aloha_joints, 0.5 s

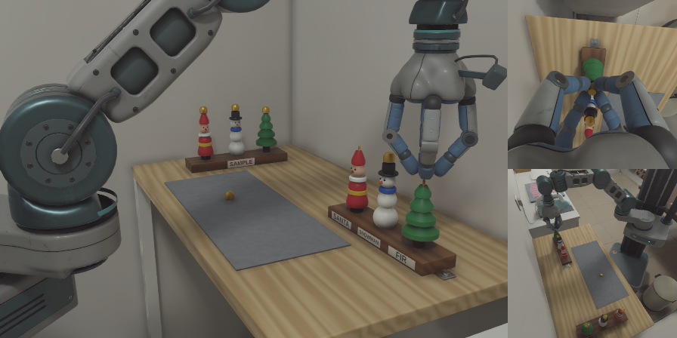R joints 78 -35 41 57 0 82 -143, 454 -493 152, 0 0 -100, -17 99 0, 15, tips 0 -17 157, 17 0 157, 0 16 157, -17 0 157. Torso joints 509. Camera -289 -586 370, 85 43 -30, 44 -90 -2
[1.354, -0.611, 0.716, 0.986, 0.008, 1.440, -2.492, 0.09, 0.000, -0.017, 0.157, 0.017, 0.000, 0.157, 0.000, 0.016, 0.157, -0.017, 0.000, 0.157, 0.509]

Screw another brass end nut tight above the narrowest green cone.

[1.364, -0.626, 0.711, 1.010, 0.014, 1.420, -2.492, 0.00, 0.000, -0.013, 0.155, 0.010, 0.000, 0.153, 0.000, 0.009, 0.153, -0.009, 0.000, 0.153, 0.509]
